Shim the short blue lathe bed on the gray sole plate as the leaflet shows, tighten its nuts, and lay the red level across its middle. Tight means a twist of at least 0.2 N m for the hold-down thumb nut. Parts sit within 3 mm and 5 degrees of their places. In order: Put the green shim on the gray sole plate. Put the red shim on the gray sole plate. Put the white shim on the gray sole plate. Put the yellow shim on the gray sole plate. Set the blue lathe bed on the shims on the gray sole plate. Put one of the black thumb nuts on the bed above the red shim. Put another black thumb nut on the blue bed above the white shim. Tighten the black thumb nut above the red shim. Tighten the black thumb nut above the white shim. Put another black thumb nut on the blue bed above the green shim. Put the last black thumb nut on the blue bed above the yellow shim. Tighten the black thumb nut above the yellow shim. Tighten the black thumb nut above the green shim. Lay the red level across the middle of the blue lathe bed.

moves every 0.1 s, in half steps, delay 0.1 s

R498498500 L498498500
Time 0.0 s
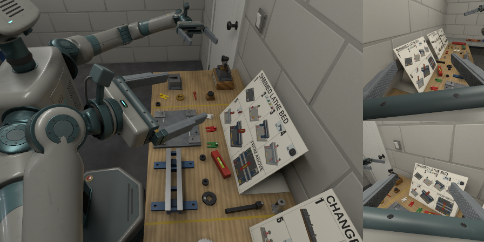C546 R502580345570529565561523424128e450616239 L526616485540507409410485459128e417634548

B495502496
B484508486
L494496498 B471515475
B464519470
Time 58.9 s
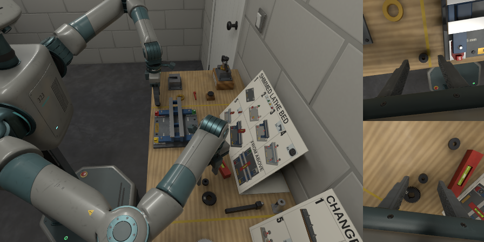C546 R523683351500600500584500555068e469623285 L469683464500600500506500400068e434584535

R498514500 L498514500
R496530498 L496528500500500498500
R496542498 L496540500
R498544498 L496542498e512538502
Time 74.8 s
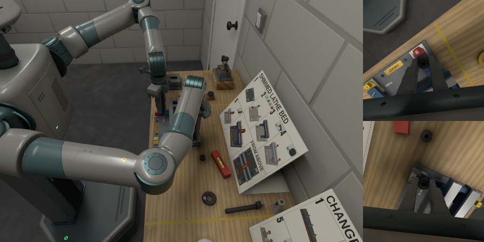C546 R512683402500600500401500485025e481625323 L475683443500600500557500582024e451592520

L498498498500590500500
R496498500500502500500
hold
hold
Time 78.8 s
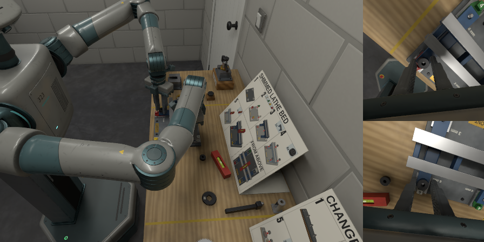C546 R511683403500600500460500592034e482616323 L475683443501600500591499459033e451584518

R500498498500410500500
hold
hold
R498498500
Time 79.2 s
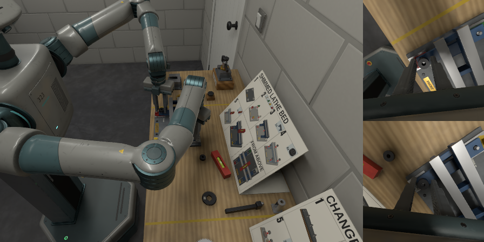C546 R512683402500600500421500562034e482616323 L475683443500600500596500471033e450583517

hold
R498498500500500500466 L498498498500502500466
hold
hold
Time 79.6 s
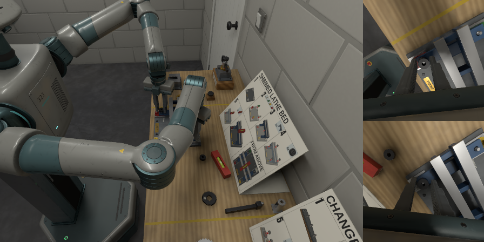C546 R512683402499600500421500562025e482616323 L475683443500600500595500470025e450583517

hold
R496496500502506500500 L498498498
R496498500502544500500
R496498500500586500500 L498498498500506500500
R496498500500620500500 L498498498500544500500
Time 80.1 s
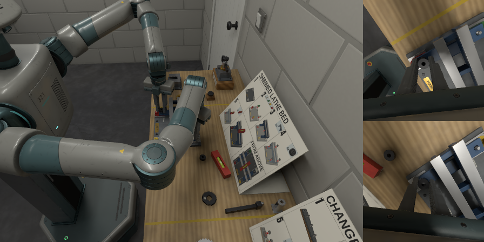C546 R512683402500600500430500571025e482616323 L475683443500600500595500470025e450583517

R496498500500632500500 L498498498500586500500
R496498500500636500500 L498498498500618500500e502510502
R496498500500636500500 L498498498502630500500
R494498500500636500500 L498498498502632500500
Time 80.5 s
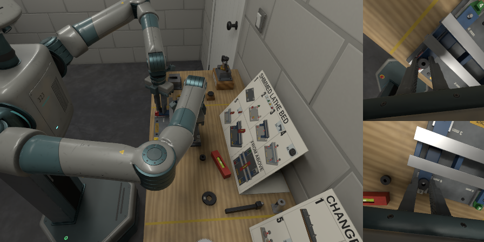C546 R512683402500600500498500600025e482617323 L475683443500600500570500429025e450585518

R494498500500636500500 L498498498502632500500e504512500
R494498502500636500500 L498498498500632502500
R494498502500636500500 L498498498500632502500e502508502
R496498502502636500500 L498498498500634502500
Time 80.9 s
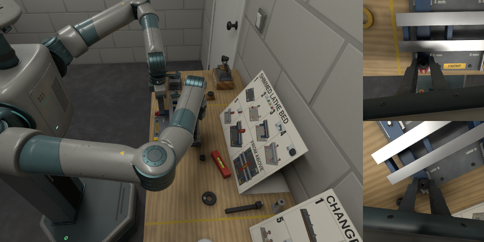C546 R512683402500600499570500571025e482618323 L475683443500600500499500400025e451586519

R496498502502636500500 L498498498500634500500
R496498502502636500500 L498498498500634500500e502510502
R496498502502638500500 L498498498500632500500
R496498502502638500500 L498498498500632500500e502506500
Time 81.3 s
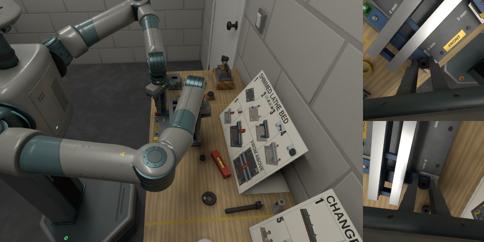C546 R512683402500600499600500499025e482619323 L475683443500600500428500430025e451588519

R496498502502636500500 L498498498500632500500
R498498502500636500500 L498498498500634500500e502508500
R498498502500636500500 L498498498500634500500
R498498502500636500500 L498498498500634500500e502504498
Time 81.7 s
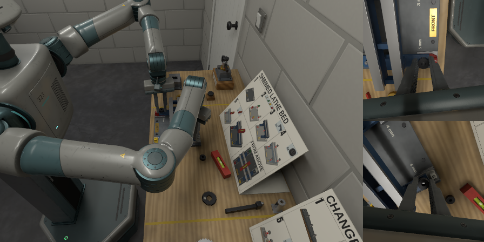C546 R511683402499600499569500428025e482620323 L475683443500600500400500502025e451589519

R498498502500636498500 L498498498500632500500
R498498502500636498500 L498498498500632500500
R498498502500636500500 L498498498500634500500
R498498502500636500500 L498498498502634500500e504508498
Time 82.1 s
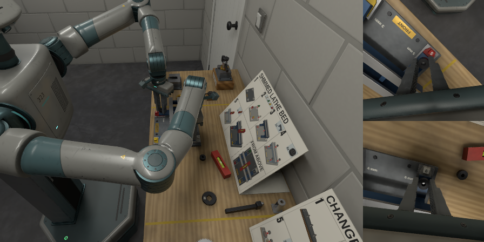C546 R511683402500600500496500400025e481622323 L475683443500600500431500572025e451590520

R498498500500636500500 L498498498502634500500
R498498500500638500500 L498498498502632500500e504502496
R498498500500638500500 L498498498502632500500
R498498500500636500500 L498498498502634500500
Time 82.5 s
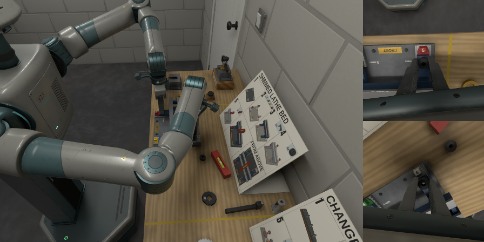C546 R511683402500600500425500434025e481624323 L475683443500600500502500600025e451591520

R498498500498628500500 L498498498502634500500e504506498
R498498500498590500500 L498498498502634500500
R498498500500548500500 L498498498500626500500
L498498498500588500500
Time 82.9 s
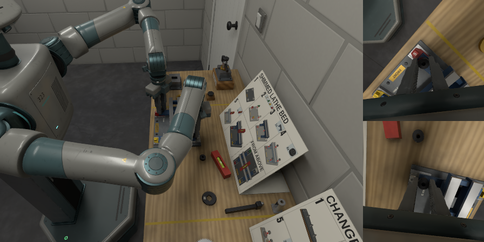C546 R512683403500600499400500495025e481625324 L475683443500600500573500569025e451592521

L498498498500546500500
hold
hold
hold
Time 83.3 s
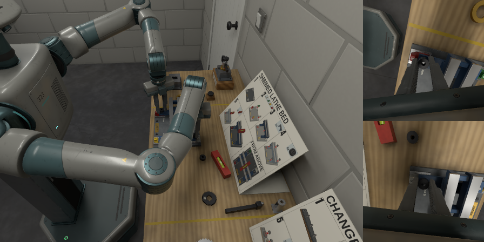C546 R512683403500600500400500498025e481625324 L475683443500600500590500544025e451593521

R496496498500498500514 L498498498500500500514
R496496498500498500509 L498498498500500500509
R498498498
hold
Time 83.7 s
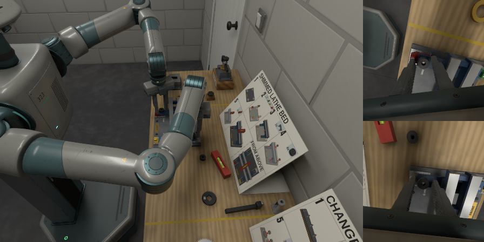C546 R511683403500600499400500497034e481625324 L475683443500600500590500544034e451593521

L498498500500492500500
R498498498 L498498500500456500500e502494494
R498498498502494500500 L498498498500414500500
R498496498502456500500 L498498498500384500500
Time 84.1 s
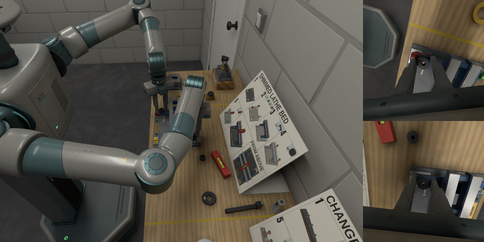C546 R512683403500600500400500497034e481625324 L475683443500600500583500556034e451592521

R498498498502414500500 L498498498500372500500e504496492
R498498500500380500500 L498498500500368500500
R498498500500370500500 L498498500500368500500
R498496498500366500500 L498498498500368500500e502498498
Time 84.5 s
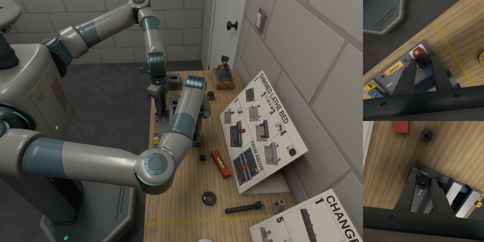C546 R511683403499600500413499450034e481624324 L475683443500600500523500597034e451591520

R498498498500366500500 L498498498500368500500
R498498498502366500500 L498498498500368500500e504494492
R498498498502366500500 L498498498500368500500
R498498498502366500500 L498498498500368498500e502492496
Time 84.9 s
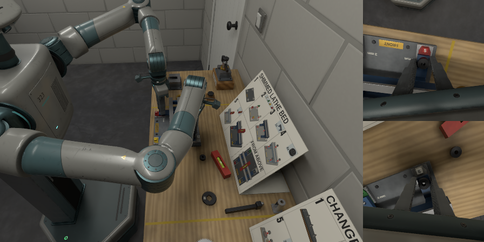C546 R511683403499600500475499403034e482622323 L475683443500600500448500585034e451590520

R498498498502366498500 L498498498500368498500
R498498498502366500500 L498498498500368498500e502494496
R498498498502366500500 L498498498500366500500
R498498500500366500500 L498498498500366500500e502494496
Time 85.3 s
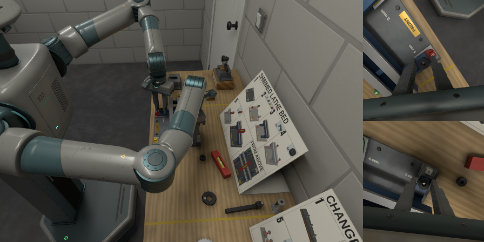C546 R511683402499600500552500414034e482620323 L475683443500600500403500523034e451589519

R498498500500366500500 L498498498500368500500
R498498500500366500500 L498498500500368500500e500492498
R498498498502366500500 L498498498500368498500
R498498498502366500500 L498498498500368498500
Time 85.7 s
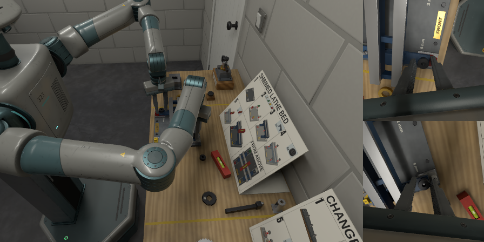C546 R511683403499600499597501477034e482619323 L475683443500600500415500447034e451588519

R498496498502366500500 L498498498500368498500e502494496
R498496498500366500500 L498498500500368500500
R498498498500366500500 L498498500500368500500
R498498500500366500500 L498498498500368500500e502494496
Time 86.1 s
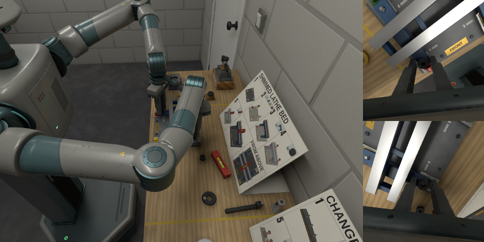C546 R511683402500600500585501553034e482618323 L475683443500600500477500403034e451587519

R498498500502366500500 L498498498500368498500
R498498500502366500500 L500498498500368498500
R498498498502366500500 L498498498500368498500e502492494
R498498498500364500500 L498498498500366500500
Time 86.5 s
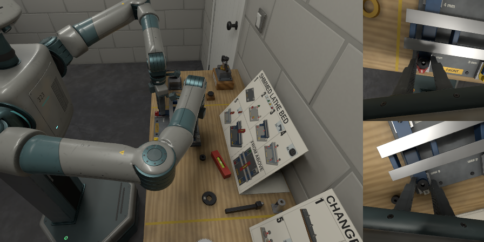C546 R511683403500600500521500598034e482617323 L475683443500600500552500415034e451586518

R498498498500364500500 L498498498500374500500
R498498498500366500500 L498498498500410500500
R498498498500374500500
R498498498500410498500
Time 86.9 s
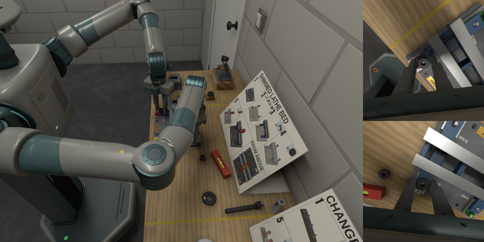C546 R511683403499600500445500583034e482616323 L475683443500600500594500465034e451585518

hold
hold
R500498498500498500500
hold
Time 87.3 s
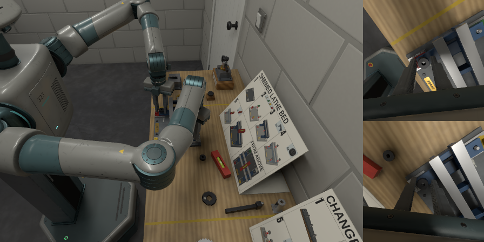C546 R511683403500600500422500563034e482616323 L475683443500600500595500468034e451585518

hold
R498498500500500500466 L498498500500500500466
hold
R496498500
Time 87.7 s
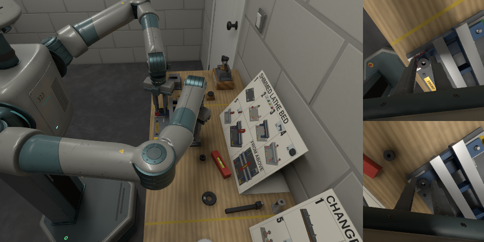C546 R512683402500600500422500563025e482616323 L475683443500600500595500468024e451585518

hold
R496498500500508500500
R496498500500544500500
R496498500500586500500 L498498500500506500500e502496496
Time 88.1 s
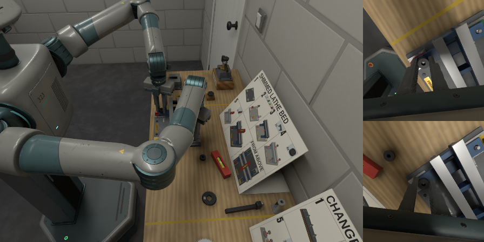C546 R512683402500600500427500568025e482616323 L475683443500600500595500468024e451585518

R496498500500620500500 L498498500500542500500e502498496
R496498500500632500500 L498498500500586500500
R496498500500636500500 L498498500500618500500
R496498500500636500500 L498498500500630500500e504512498
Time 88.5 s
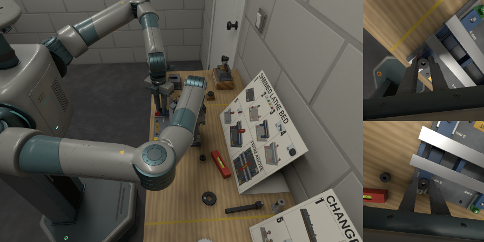C546 R512683402500600500490500600025e482617323 L475683443500600500575500434024e451585518

R496498500500636500500 L498498498500632500500
R496498500500634500500 L498498498500632500500
R496498502500634500500 L498498498500632500500e504510498
R496498502500636500500 L498498498500632500500
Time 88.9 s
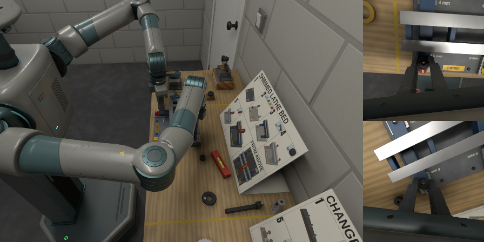C546 R512683402500600500564500577025e482618323 L475683443500600500507500400024e451586519

R496498502500636500500 L498498498500632500500
R496498502500636500500 L498498498500632500500e502512502
R496498502502636500500 L498498498500632500500
R496498502502636500500 L498498498500632500500e502506500
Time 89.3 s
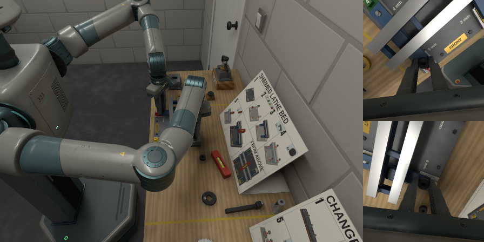C546 R512683402500600499600500507025e482619323 L475683443500600500434500425024e451588519

R496498502502636500500 L498498498500632500500
R496498502500636500500 L498498498500632500500
R496498502500636500500 L498498498500632500500e504506496
R496498502500634500500 L498498498500632500500
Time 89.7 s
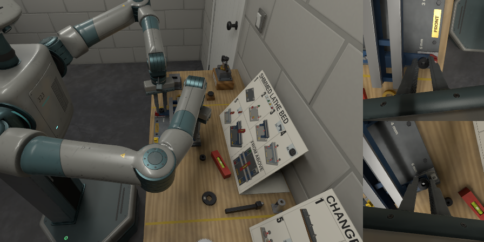C546 R512683402499600500575500434025e482620323 L475683443500600500400500493024e451589520

R496498502500634500500 L498498498500632500500
R498498500500636500500 L498498498500632500500e502506500
R498498500500636500500 L498498498500634500500
R498498500500636500500 L498498498500634500500
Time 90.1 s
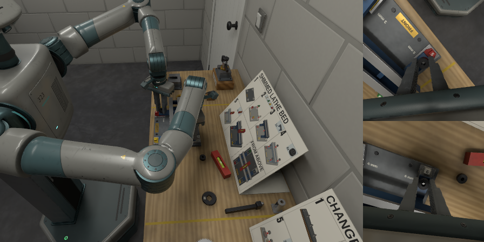C546 R512683402499600500505500400025e482622323 L475683443500600500424500565024e451590520

R498498500500636500500 L498498498500632500500e502510500
R498498500498636500500 L498498498500632500500
R498498500498636500500 L498498498500632500500
R496498500498634500500 L498498498500632500500e502504500
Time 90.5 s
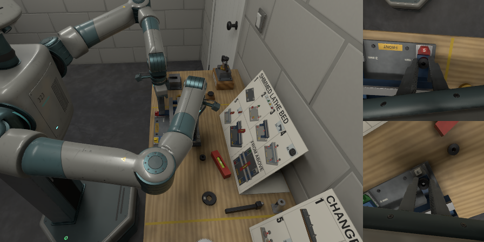C546 R512683402500600500432500427025e481624323 L475683443500600500493500600024e451591520

R496498500500634500500 L498498498500632500500
R496498500500628500500 L498498498500632500500
R496498500500592500500 L498498498500632500500e502508500
L498498498500626500500
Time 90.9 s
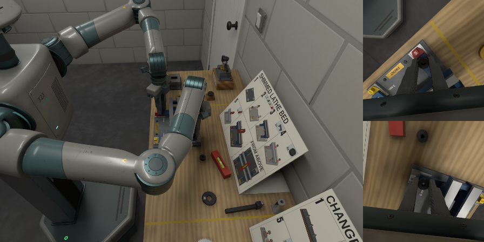C546 R512683402500600500400500491025e481626323 L475684443500600500565500576024e451592520

R496498500500516500500 L498498500500590500500
hold
hold
hold
